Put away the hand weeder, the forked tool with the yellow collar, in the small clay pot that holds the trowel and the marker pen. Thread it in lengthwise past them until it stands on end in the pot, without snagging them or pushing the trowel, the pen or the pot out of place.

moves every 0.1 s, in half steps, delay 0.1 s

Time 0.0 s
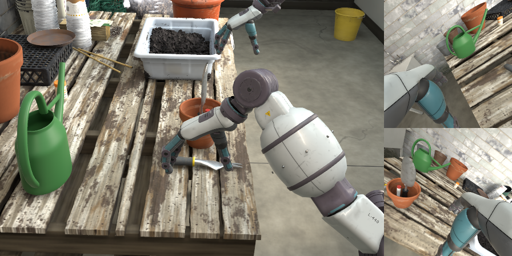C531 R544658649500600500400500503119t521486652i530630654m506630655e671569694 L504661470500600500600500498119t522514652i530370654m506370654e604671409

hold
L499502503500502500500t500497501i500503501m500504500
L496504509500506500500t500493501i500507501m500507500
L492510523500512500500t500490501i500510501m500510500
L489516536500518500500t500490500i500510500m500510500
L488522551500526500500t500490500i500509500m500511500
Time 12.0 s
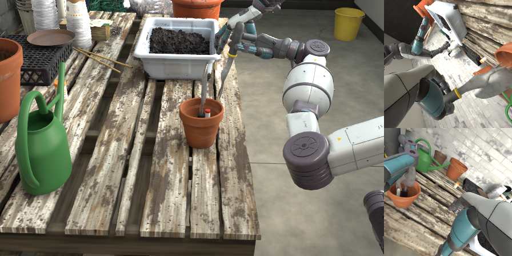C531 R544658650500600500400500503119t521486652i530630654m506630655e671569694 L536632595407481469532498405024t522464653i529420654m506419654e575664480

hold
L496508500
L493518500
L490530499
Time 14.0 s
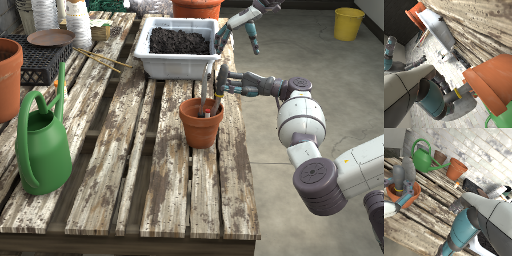C531 R544658650500600500400500503119t521486652i530630654m506630655e671569694 L526669593406488469532498405024t522464653i529420654m506419654e583679472

L501514502
L500510500
L501506502
hold
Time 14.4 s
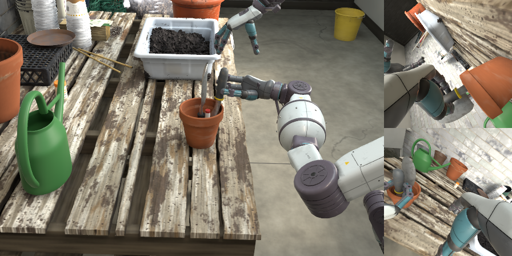C531 R544658650500600500400500503119t521486652i530630654m506630655e671569694 L526671593406488469532498405024t522464653i529420654m506419654e584681472

L500500500
hold
Lt498485496
hold
L503500501t498489497i500506498m501504498
Lt499493498i500503499m501503499
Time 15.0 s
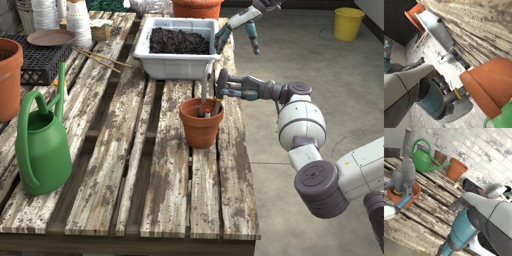C531 R544658650500600500400500503119t521486652i530630654m506630655e671569694 L526671593406488469532498405024t521464653i529420654m506419654e584681472

L503500501t499495499i500502499
Lt499497500i500501500m500502500
Lt499498500i500501500m500501500
Lt500499500i500501500m500500499
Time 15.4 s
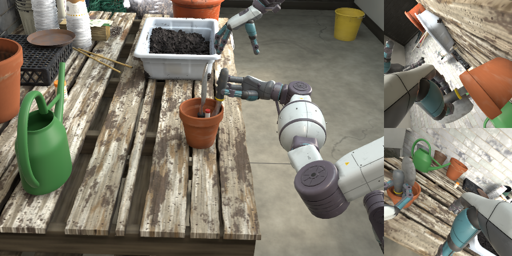C531 R544658650500600500400500503119t521486652i530630654m506630655e671569694 L527671593406488469532498405026t520465653i529419654m506418654e584681472

Lt500500499i500500499m500500499
Li500499500m500499500
Lt500500499m500499500
Lt500501500i500498500m500498500
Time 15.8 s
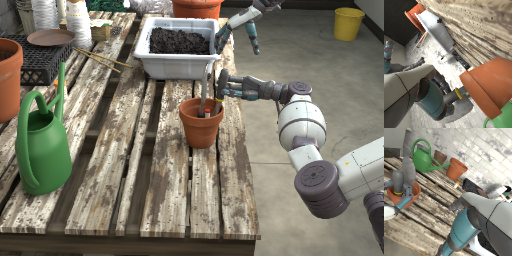C531 R544658649500600500400500503119t521486652i530630654m506630655e671569694 L527671593406488469532498405028t521466653i530418654m506417654e584681472

Lt500505500i500495500m500495500
Lt500509500i500492500m500493500
Lt500507501
Lt501504501i500496501
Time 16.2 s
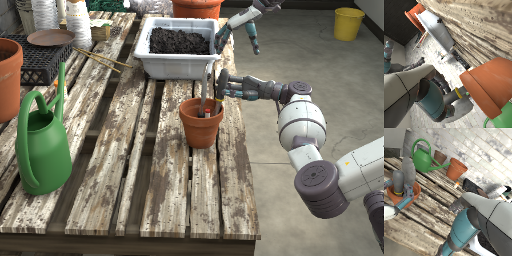C531 R544658649500600500400500503119t521486652i530630654m506630655e671569694 L527671593406488469532498405041t521472653i530411654m506411654e584681472

hold
hold
L505502501t500503500i500498500m500497501
L512502505t500506500i500494500m500493501e498498504
L526500508t500508500i500492500m500492500
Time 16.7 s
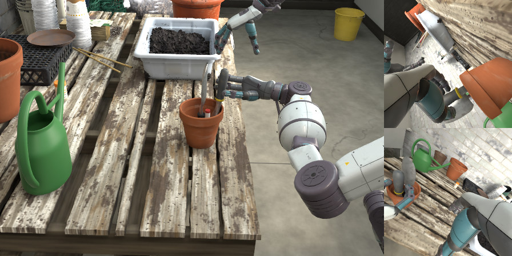C531 R544658649500600500400500503119t521486652i530630654m506630655e671569694 L527671593406488469532498405048t521476653i530408655m506408654e584681473

L539496512
L556490517
L566476522e504506532
L563466522e500500537
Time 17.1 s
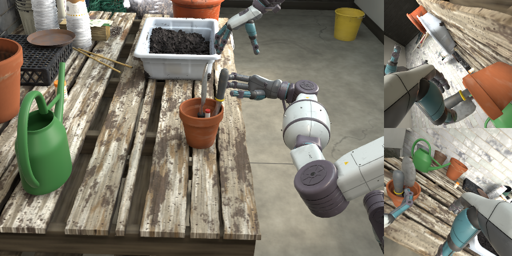C531 R544658649500600500400500503119t521486652i530630654m506630655e671569694 L536670596406488469531498405062t521483653i530401655m506401654e585683477

L554460518e498496533
L539466512
L523474508
L511486503
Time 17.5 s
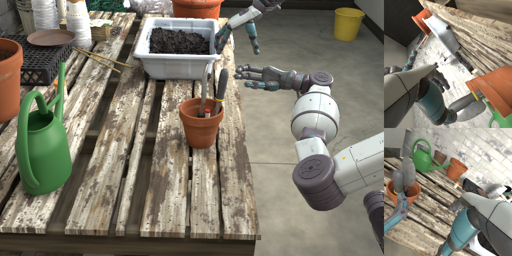C531 R544658650500600500400500503119t521486652i530630654m506630655e671569694 L546663599406488469531498405062t521483653i530401655m506401654e585682482

L504494502
hold
hold
L500500500
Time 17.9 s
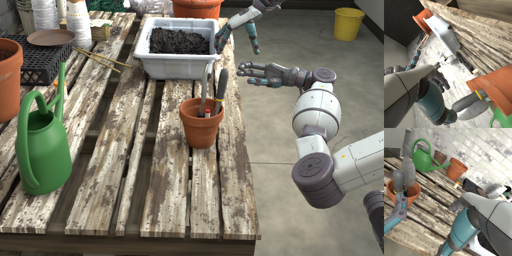C531 R544658650500600500400500503119t521486652i530630654m506630655e671569694 L547662600406488469532498405062t521483653i530401655m506401654e585682483

hold
hold
hold
hold
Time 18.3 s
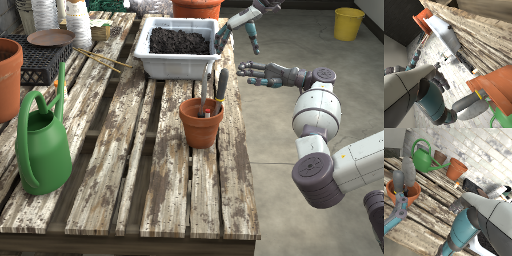C531 R544658649500600500400500503119t521486652i530630654m506630655e671569694 L547662600406488469532498405062t521483653i530401655m506401654e585682483

hold
hold
hold
hold
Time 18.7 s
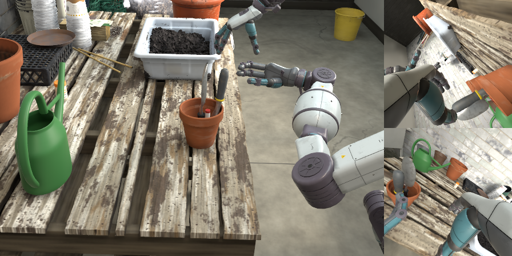C531 R544658649500600500400500503119t521486652i530630654m506630655e671569694 L547662600406488469532498405062t521483653i530401655m506401654e585682483

done
